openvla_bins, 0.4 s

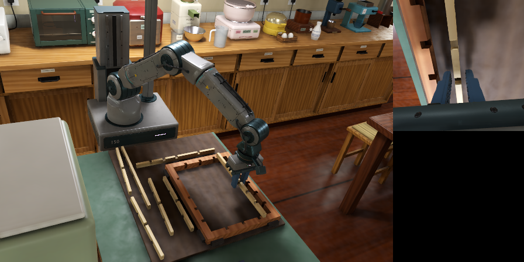R 143 178 1167, -15 78 60, -90 15 -42, 22. Base. Camera 1627, 12 -82 -56

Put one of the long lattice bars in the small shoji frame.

129 122 122 117 132 123 0 128 128 128
